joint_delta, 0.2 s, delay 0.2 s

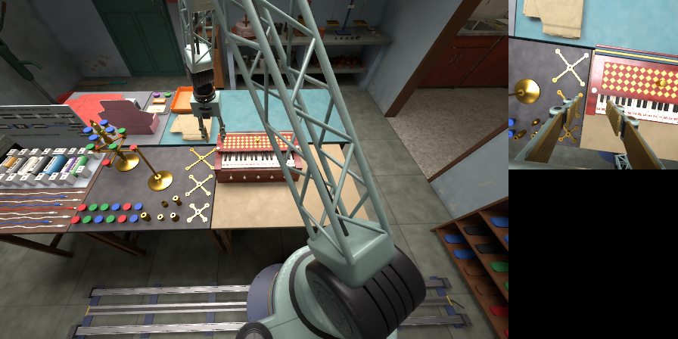R joints -14 46 103 0 30 29, 789 186 306, 1 0 -100, -26 -96 -1, 67. Torso joints 341. Base. Camera 50 189 1000, 56 -17 -81, -28 -96 0

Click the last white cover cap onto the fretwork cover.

R483459546497502520533 B500500500
